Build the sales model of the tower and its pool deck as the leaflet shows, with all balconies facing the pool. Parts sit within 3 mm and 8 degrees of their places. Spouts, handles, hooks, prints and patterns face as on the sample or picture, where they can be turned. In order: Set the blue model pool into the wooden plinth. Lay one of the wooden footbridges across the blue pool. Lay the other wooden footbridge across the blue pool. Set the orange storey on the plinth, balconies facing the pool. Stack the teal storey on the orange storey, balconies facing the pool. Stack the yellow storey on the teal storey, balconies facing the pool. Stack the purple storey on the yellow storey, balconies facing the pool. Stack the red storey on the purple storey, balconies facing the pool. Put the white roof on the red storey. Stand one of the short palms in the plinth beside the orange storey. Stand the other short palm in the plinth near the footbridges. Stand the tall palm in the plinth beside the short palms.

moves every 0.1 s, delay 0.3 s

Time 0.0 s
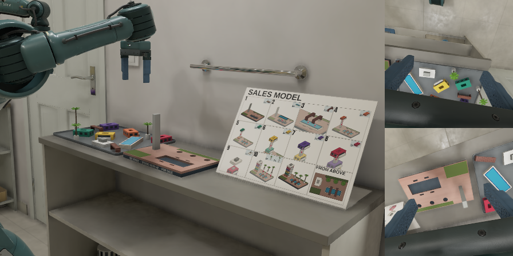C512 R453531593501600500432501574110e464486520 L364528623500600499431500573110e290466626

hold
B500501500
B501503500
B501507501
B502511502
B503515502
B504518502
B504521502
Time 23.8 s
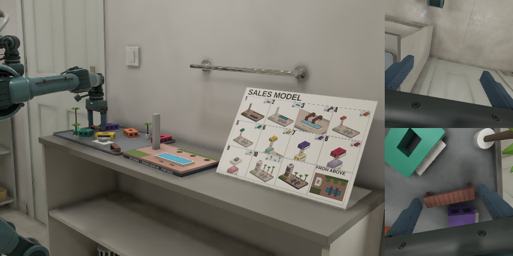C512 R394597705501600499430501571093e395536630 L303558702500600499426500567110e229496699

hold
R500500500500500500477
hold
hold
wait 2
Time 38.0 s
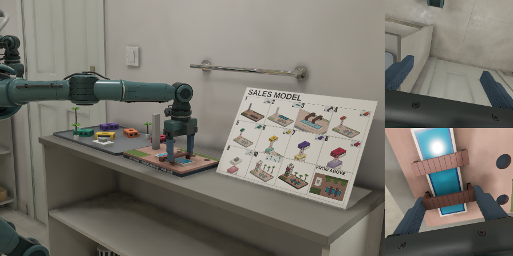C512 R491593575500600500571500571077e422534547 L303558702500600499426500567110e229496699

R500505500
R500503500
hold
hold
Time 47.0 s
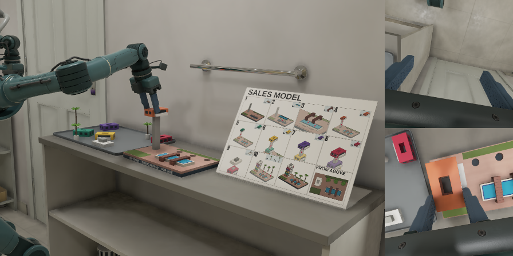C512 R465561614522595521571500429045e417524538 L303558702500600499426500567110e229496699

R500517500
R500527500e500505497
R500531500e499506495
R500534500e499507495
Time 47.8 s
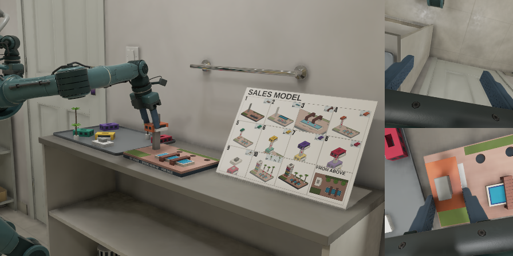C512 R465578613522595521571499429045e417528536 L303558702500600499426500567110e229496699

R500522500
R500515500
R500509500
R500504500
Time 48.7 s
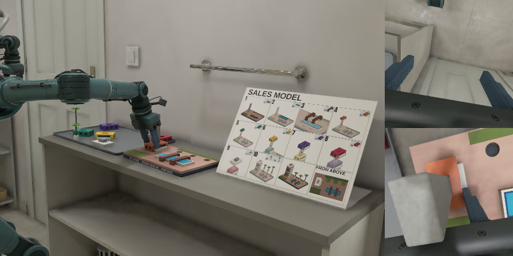C512 R465593614522595521571500429045e418532536 L303558702500600499426500567110e229496699

hold
hold
hold
R497489497500500500507
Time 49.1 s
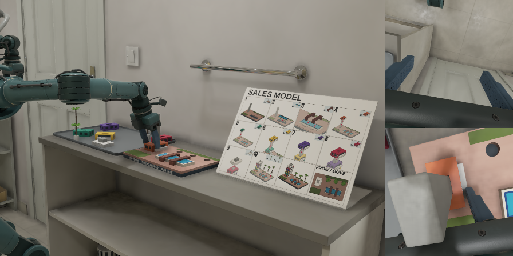C512 R465593614522595521571500429055e418532536 L303558702500600499426500567110e229496699

R492478495500499500500
R478472499501491500500
R463475507501482499500
R453479519502473498500
R448482531503466499500e501493504
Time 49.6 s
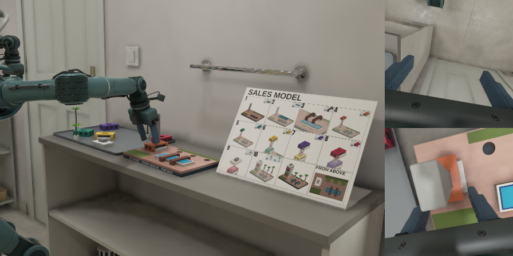C512 R462587612522595522572500431062e417531534 L303558702500600499426500567110e229496699

R447486539503463499500e505488512
R448488542503462499500e508485520
R448491543504462500500
R449493545504461501500
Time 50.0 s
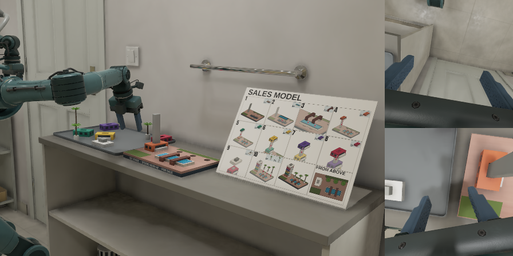C512 R440577624510594534596499472062e416530533 L303558702500600499426500567110e229496699

R451495545504462502500
R452496546504462502500e510486547
R452499546504462502500
R454502545503462502500
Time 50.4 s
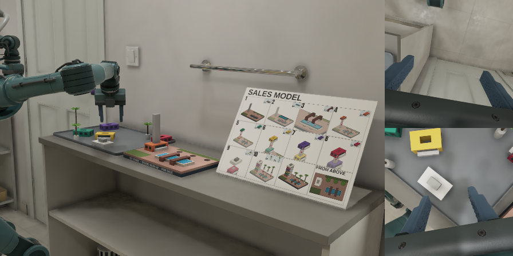C512 R418574642489592538596500528062e421524547 L303558702500600500426500567110e229496699

R455505546503462503500
R458509547503463503500
R463516547502465503500
R469522545502468503500e486516570
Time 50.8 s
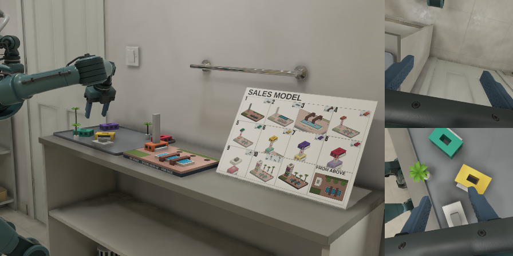C512 R401574659469590531571500570062e423521564 L303558702500600500426500567110e229496699

R480526536501476503500
R491525524501486501500
R499519513501494500500
R502512507501498500500
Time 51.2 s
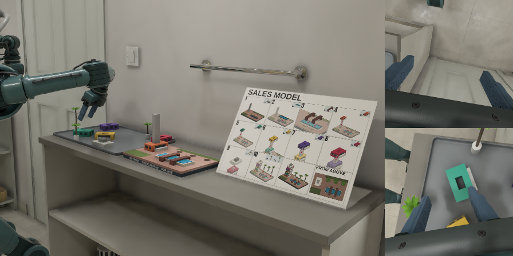C512 R386583680452587512527501596062e418528599 L303558702500600500426500567110e229496699

R502506503
R501503501
hold
hold
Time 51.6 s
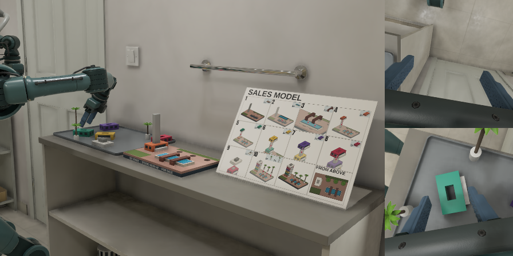C512 R386589684451587510521501598062e416533604 L303558702500600499426500567110e229496699

hold
R500505500
R500510500
R500514500
R500514500
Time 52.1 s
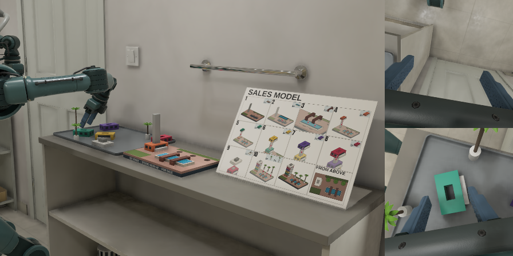C512 R386589684452587510521501598062e416533604 L303558702500600499426500567110e229496699

R500511500
R500508500
hold
R500502500
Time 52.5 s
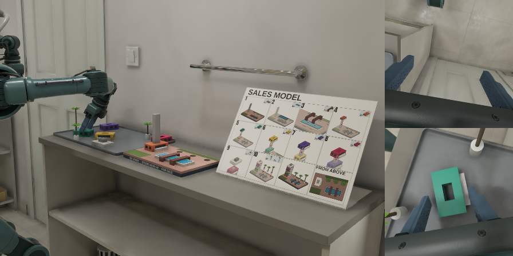C512 R386595684452587510521501598062e416536605 L303558702500600499426500567110e229496699

hold
hold
R500500500500500500477
hold
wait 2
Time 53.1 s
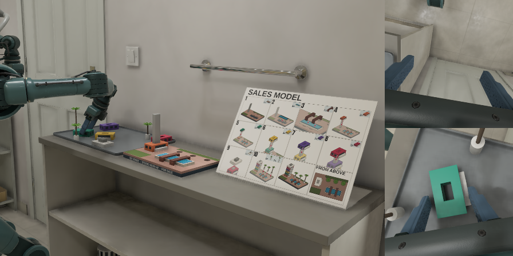C512 R386596684452587510521501598062e416536605 L303558702500600499426500567110e229496699

hold
hold
R500500500500500500491
hold
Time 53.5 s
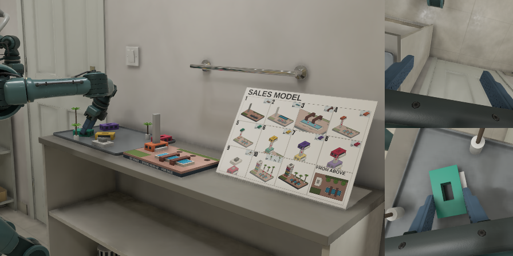C512 R386596684452587510521500598045e416536605 L303558702500600499426500567110e229496699

hold
R500488500
R502475499500502500500
R508462494500507500500
R516457487500512500500
R527457478500520500500e512474459
R535460472500527500500e512474447
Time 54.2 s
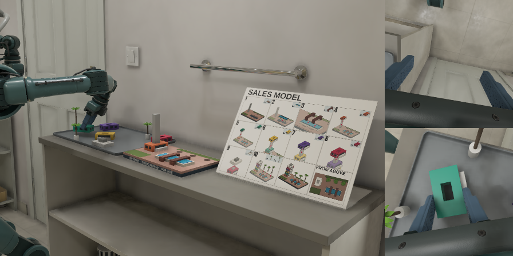C512 R387587683452587512526501597045e417532602 L303558702500600499426500567110e229496699

R541466467500532501500
R544472465500533501500
R546477463500535500500
R546480462500535500500
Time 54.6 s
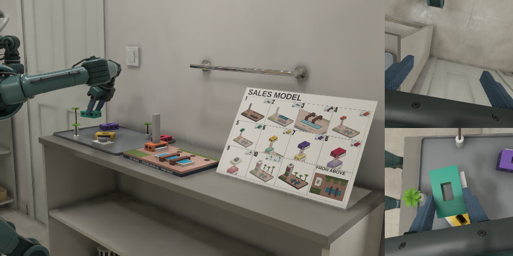C512 R398572674458587526553500585045e421524588 L303558702500600499426500567110e229496699

R548482461499536500500
R549484461499536500500e492498453
R549486460499537500500e490500457
R550488458500537500500e490505461
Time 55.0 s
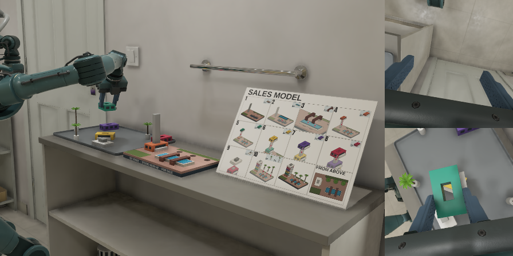C512 R420562656479586546591500541045e422521557 L303558702500600499426500567110e229496699

R550491457500537500500e491509468
R550492457500537500500e491508473
R550494456499538500500
R549496456499537500500
